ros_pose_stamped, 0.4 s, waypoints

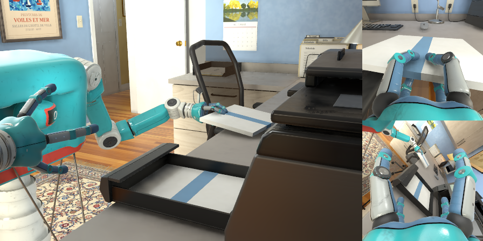R 436 -202 213, -18 98 -7, 98 18 10, 126, tips 0 -73 123, 72 0 123, 0 72 123, -72 0 123. L 394 660 34, 100 7 -5, 9 -70 71, 17, tips 0 16 122, 17 0 123, 0 -14 122, -14 0 122. Camera 927 -639 393, -47 84 -26, 88 48 -2
right_pose: {position: {x: 0.4359, y: -0.2025, z: 0.2132}, orientation: {x: -0.441, y: -0.583, z: -0.462, w: 0.502}}
right_gripper: {position: 0.1261}
right_thumb: {thumb_x: 0.0000, thumb_y: -0.0725, thumb_z: 0.1232}
right_index: {index_x: 0.0724, index_y: 0.0000, index_z: 0.1233}
right_middle: {middle_x: 0.0000, middle_y: 0.0724, middle_z: 0.1233}
right_ring: {ring_x: -0.0724, ring_y: 0.0000, ring_z: 0.1233}
left_pose: {position: {x: 0.3944, y: 0.6601, z: 0.0341}, orientation: {x: 0.660, y: 0.301, z: 0.646, w: 0.240}}
left_gripper: {position: 0.0167}
left_thumb: {thumb_x: 0.0000, thumb_y: 0.0162, thumb_z: 0.1221}
left_index: {index_x: 0.0167, index_y: 0.0000, index_z: 0.1229}
left_middle: {middle_x: 0.0000, middle_y: -0.0139, middle_z: 0.1223}
left_ring: {ring_x: -0.0144, ring_y: 0.0000, ring_z: 0.1224}

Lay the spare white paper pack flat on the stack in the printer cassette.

right_pose: {position: {x: 0.4359, y: -0.2028, z: 0.2131}, orientation: {x: -0.441, y: -0.583, z: -0.462, w: 0.502}}
left_pose: {position: {x: 0.3947, y: 0.6588, z: 0.0371}, orientation: {x: 0.656, y: 0.299, z: 0.649, w: 0.241}}
left_gripper: {position: 0.0016}
left_thumb: {thumb_x: 0.0000, thumb_y: -0.0058, thumb_z: 0.1080}
left_index: {index_x: -0.0171, index_y: 0.0000, index_z: 0.0968}
left_middle: {middle_x: 0.0000, middle_y: 0.0192, middle_z: 0.0973}
left_ring: {ring_x: 0.0175, ring_y: 0.0000, ring_z: 0.0974}
